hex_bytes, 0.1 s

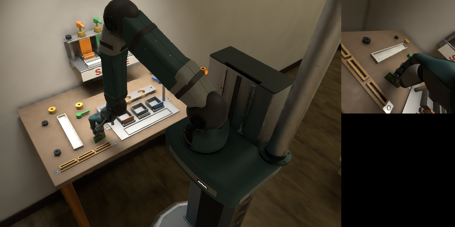R -298 843 781, -6 100 -8, -77 0 64, 0, tips 15 41 124, 20 55 126, 3 54 125. Base. Camera 1720, 1 67 74, 100 -2 0

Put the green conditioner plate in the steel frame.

805802742800800800FFF800800800800800800800800800800800800
